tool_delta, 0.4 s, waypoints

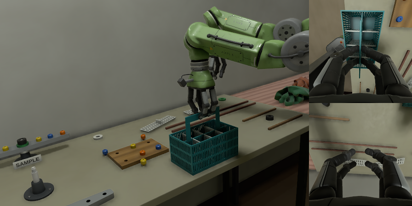R 254 268 1235, 0 100 0, -78 0 -62, 22, tips 18 -19 147, 18 19 147, -18 19 147, -18 -19 147. L 136 318 876, 2 100 -4, -53 4 85, 0, tips 18 7 146, 18 -8 147, -18 -8 146, -18 7 146. Base. Camera 488, -3 29 96, 100 9 0

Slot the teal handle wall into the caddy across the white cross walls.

R500500501500499500501t500501499i500500500m500500500r500500500 L500500491500501500507t500506499i500494499m500494499r500506499 B500500500
